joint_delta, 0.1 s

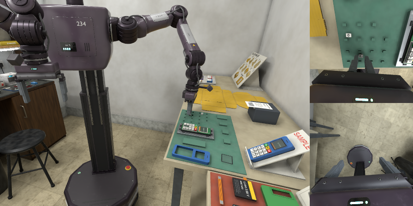R joints 130 22 -118 123 -60 24 -172, 370 -61 1058, 0 0 -100, 0 -100 0, 110. L joints 53 118 -96 113 -48 1 -36, 180 544 878, 0 0 -100, 86 -51 0, 20. Torso joints 780. Base. Camera 947 222 1276, -90 15 -40, 16 99 2

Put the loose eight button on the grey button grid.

R501500501500499501500500 L499494494494506498496499 T499
